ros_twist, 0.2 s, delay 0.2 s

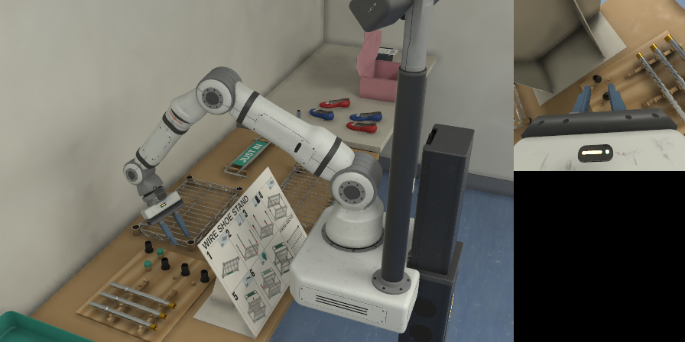R 541 88 154, -55 10 -83, 45 87 -20, 32. Base. Camera -275 1255 1196, 37 -77 -51, -91 -42 -3

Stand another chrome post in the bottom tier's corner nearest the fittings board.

twist: {linear: {x: 0.035, y: 0.220, z: -0.071}, angular: {x: 0.30, y: -0.13, z: 0.70}}
gripper: {position: 0.032}
cmd_vel: {linear: {x: 0.000, y: 0.000}, angular: {z: 0.00}}
